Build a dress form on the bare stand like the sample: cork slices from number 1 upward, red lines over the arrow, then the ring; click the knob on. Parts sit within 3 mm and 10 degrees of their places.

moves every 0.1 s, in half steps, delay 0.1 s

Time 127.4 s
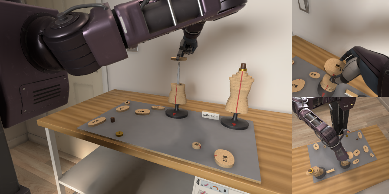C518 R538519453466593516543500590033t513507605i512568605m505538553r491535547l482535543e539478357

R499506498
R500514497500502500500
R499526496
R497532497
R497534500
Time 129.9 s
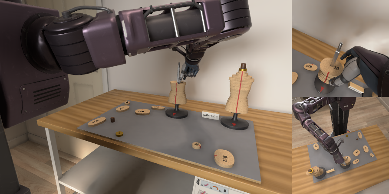C518 R542541447470594519552500585044t512500605i512578605m505536562r492534555l482533549e543487352

R464480457492542491500t500491499i500509499e504500473
R448492460492546491500e499490490
R432506466491546492500
R420520470492546494500
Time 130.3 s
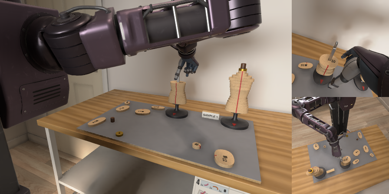C518 R537538440479596521571500570055t512493604i512586605m505536562r492534556l482533550e543487348

R413530484492546494500i501500500
R412542498493544495500e473484596
R409554513492544496500e454474625
R410566526493544498500e431466642
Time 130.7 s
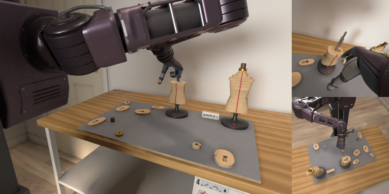C518 R521544437490597521590500543058t512491604i513587604m505536562r492534556l482533550e538482366

R409576538493544498500e403470658
R410582545496546498500e380482656
R416582547497542500500e378502634
R430578544500536500500e393526606
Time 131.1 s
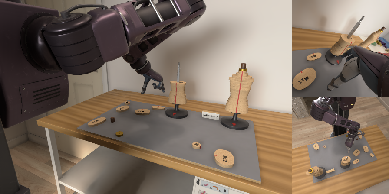C518 R504559444497598519599500514058t512491604i513587604m505536562r492534556l482533550e517479395

R449564535500526500500e426540570
R471546522500514500500e458538540
R486528512500506500500e481524518
hold
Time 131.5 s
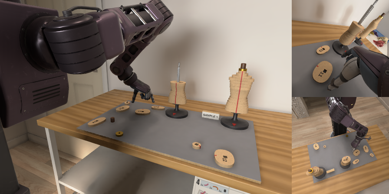C518 R496571450500598519600500499058t512491604i513587604m505536562r492534556l482533550e507486405

hold
hold
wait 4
R498500501
R498510510
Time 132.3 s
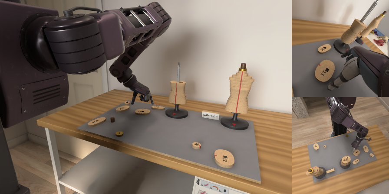C518 R496572451500598519600500499058t512491604i513587604m505536562r492534556l482533550e506486405

R497524521
R496546527
R496560527t500507501i499493501
R497556518i499492501
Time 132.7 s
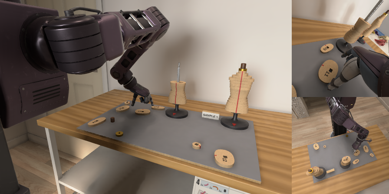C518 R496578455500598519600500498057t512492604i513587604m505536562r492534556l482533550e504493408

R498540507t500506500i500493500
R497520500t500504500i500495500
Rt500502501i500497501
Rt500508502i500491502m500500499r500500499l500500499
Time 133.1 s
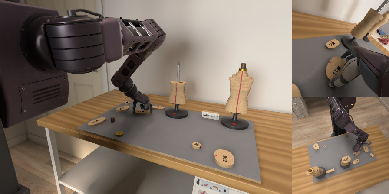C518 R496584456500598519600500499049t513497604i512581605m505536562r492534556l482533550e503498409

Rt500511502i501488502m500500497r500500497l501500498
Rt500512501i501487501
R498492501500496500500t501513501i501486501m500500497l501500498
R500482503497488500500t501514501i501485501m500500497r500500498l500500498e516494491
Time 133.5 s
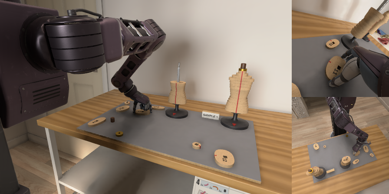C518 R495585456500598519600500499048t512497605i513580605m505536559r492534553l483533548e503497409

R505472509497470500500r500500498l500500498
R510468515496448498500t500515501m500500497r500500498l500500498
R514470520496430498500e548476467
R512472521494422500500m500500498r500500498l500501498e564490454
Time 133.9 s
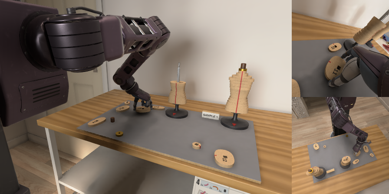C518 R496581458497599517599500516048t513497605i513580605m505537556r492534551l482533546e507495406

R512476521496420498500e573514447
R512476521497420497500m500501498r500501498l500501498e573526441
R511480517499420498500e561520446
R509482514499422498500e551514449
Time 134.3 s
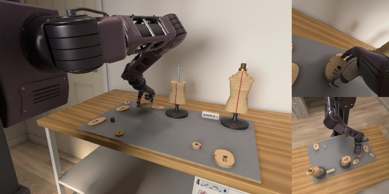C518 R499576462492599510577500564048t512498605i513580605m505537554r492534549l482534544e519496397

R505486512500422500500e541506455
R501492507500424500500t501514501r500501499l500501499e527502470
R496498501500430500500e521502475
R493502495500436500500e519510476
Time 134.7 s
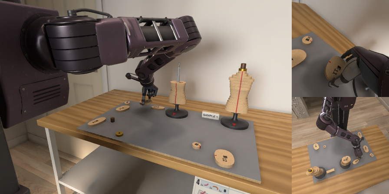C518 R500573464489599504536500593048t512498605i513580605m505538553r492535548l482534543e527497389

R491504492501442502500e516518481
R492508491501450502500
R491508492501460502500e506514492
R489508491501466502500
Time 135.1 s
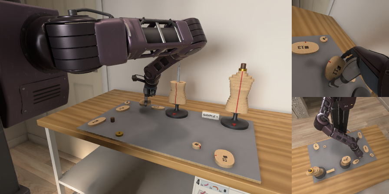C518 R499574463487599499497500600048t513497605i513580605m505538553r492535547l482535543e530499386

R491510489500468503500
R491510489500468503500
R490514488500464503500
R489518483498460504500t502515502i500486501r499501499
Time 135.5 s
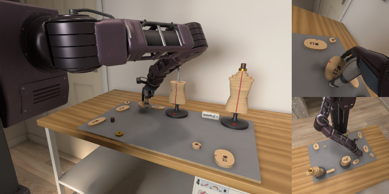C518 R498577461486599496473500596048t513497605i513580605m505538553r492535547l482535543e531504384

R490522482498460504500
R491526484498462504500
R491526486498470504500t500507501i500493501
R492526491500480503500t499500500i501500500r501500500
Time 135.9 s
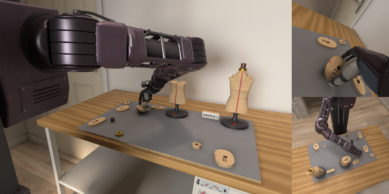C518 R496581458485598491450500586048t514497605i512580605m505538553r491536547l482535542e531514383

R493518495498490501500t499498500i500502500
R497510497t499496499i500504500
Rt500494498i500508498m500499502r500499502l500500501
Rm500500505r499499503l500498504
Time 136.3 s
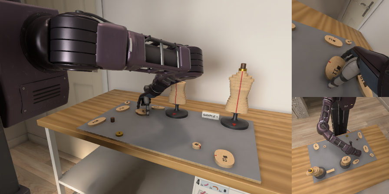C518 R496584457484598489444500583053t513495605i513583605m505538553r492536547l482535542e530517384

Rm500499506r500497504l500499503
Ri500503499m500500505r500499505l501498505
Ri500503499m500500504
Rm500500503r500501503l500499503
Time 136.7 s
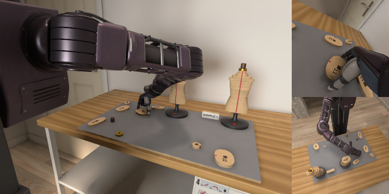C518 R496584457484598489444500583059t513490603i513586605m505536559r492533551l482534546e530517383

Rr500500502
R497496500l500500501
R497486500500502500500r500500501
R497472497500508500500t499500500
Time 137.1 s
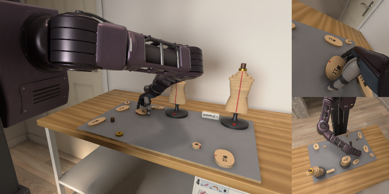C518 R496584457484598489444500583060t513490603i513588604m505536562r492534555l482533549e530517383

R500462494502520499500
R502460493500532500500e518442485
R502466493500538500500e514438491
R502474493498540501500t500509501i500495501
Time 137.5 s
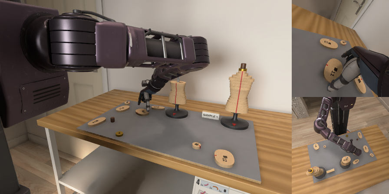C518 R496578456483598492457500590060t512490603i513588604m505536562r492534555l482533550e532510381

R502480493500540503500
R503482495498540504500t500507501i500495500e503460495
R503486495498540507500i500499499e507484489
R503488495498542507500i500501499e510500484
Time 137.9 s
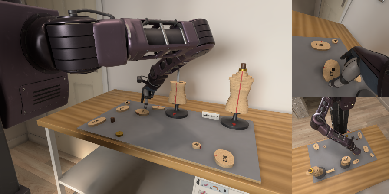C518 R497574455480598496482500598047t512498604i513579607m505536562r492534555l482533550e534500380

R505488493499546508500i500502498
R505488493501550507500
R505490493502554509500
R504492492502560509500
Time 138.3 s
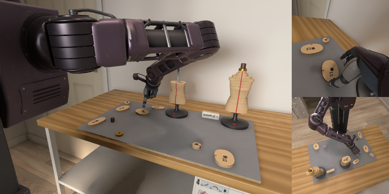C518 R498572455475597503512500599046t512499604i513579605m505536562r492534555l482533550e536501377

R504492492502564509500
R499494490504568507500e499530498
R497498490506570508500e494526508
R493502488506570508500e489526517
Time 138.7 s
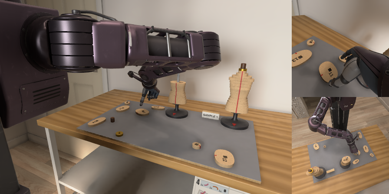C518 R499571453474595518557500582047t512499604i513580605m505536562r492534555l482533550e537509374

R492506491505562506500e485516526
R492512494505550503500e482518528
R493516498504532502500e485512523
R493518501501518502500e489516515
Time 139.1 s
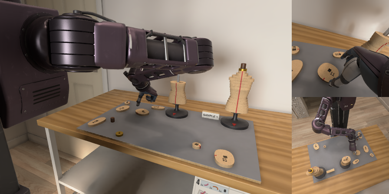C518 R498573452479593530582500558047t512499604i513580605m505536562r492534555l482533550e534512379

R494510502
R496504501500502500500
hold
hold
R497502503
